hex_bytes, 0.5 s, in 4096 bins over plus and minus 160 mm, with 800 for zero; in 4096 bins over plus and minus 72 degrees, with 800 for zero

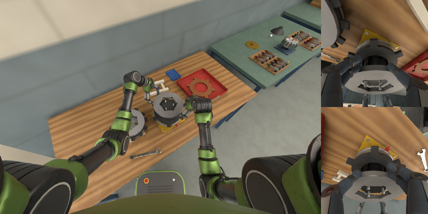R 146 730 419, -32 94 14, -34 2 -94, 59, tips 0 -38 145, 12 37 146, -12 38 146. L -39 734 516, 33 92 -20, 58 -3 82, 59, tips 0 39 145, 12 -37 146, -12 -38 146. Base. Camera 1718, 0 86 52, 100 0 0

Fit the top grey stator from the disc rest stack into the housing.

83080486A8008008008DE8008008008008008008008008008317F88708027FC7FEA6F8007F3807800800800800800800800800800
